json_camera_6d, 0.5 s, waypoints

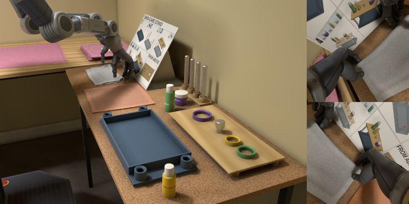R -158 -129 1479, -20 94 26, 78 0 62, 35, tips 15 20 124, 21 70 126, 4 71 126, -14 73 123, -29 75 110. L -238 -203 1642, -25 90 35, -95 -14 -29, 37, tips 15 -21 125, 21 -72 126, 4 -73 126, -13 -73 123, -29 -75 111. Base. Camera 521, -1 -91 -41
{"right": {"position": [-0.158, -0.129, 1.479], "rotation": [-0.590, -0.328, 0.737, 0.782, -0.004, 0.624], "gripper": 0.035, "thumb": [0.015, 0.020, 0.124], "index": [0.021, 0.070, 0.126], "middle": [0.004, 0.071, 0.126], "ring": [-0.014, 0.073, 0.123], "little": [-0.029, 0.075, 0.110]}, "left": {"position": [-0.238, -0.203, 1.642], "rotation": [0.212, 0.406, -0.889, -0.946, -0.144, -0.291], "gripper": 0.037, "thumb": [0.015, -0.021, 0.125], "index": [0.021, -0.072, 0.126], "middle": [0.004, -0.073, 0.126], "ring": [-0.013, -0.073, 0.123], "little": [-0.029, -0.075, 0.111]}, "base": [0.000, 0.000, 0.000]}

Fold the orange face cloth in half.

{"right": {"position": [-0.158, -0.176, 1.444], "rotation": [-0.585, -0.333, 0.740, 0.787, -0.011, 0.617], "gripper": 0.052, "thumb": [0.015, 0.013, 0.125], "index": [0.021, 0.079, 0.126], "middle": [0.004, 0.080, 0.126], "ring": [-0.013, 0.081, 0.122], "little": [-0.027, 0.083, 0.109]}, "left": {"position": [-0.235, -0.250, 1.606], "rotation": [0.203, 0.405, -0.891, -0.951, -0.137, -0.279], "gripper": 0.052, "thumb": [0.015, -0.013, 0.124], "index": [0.021, -0.081, 0.126], "middle": [0.004, -0.080, 0.126], "ring": [-0.012, -0.081, 0.122], "little": [-0.027, -0.083, 0.109]}, "base": [0.000, 0.000, 0.000]}
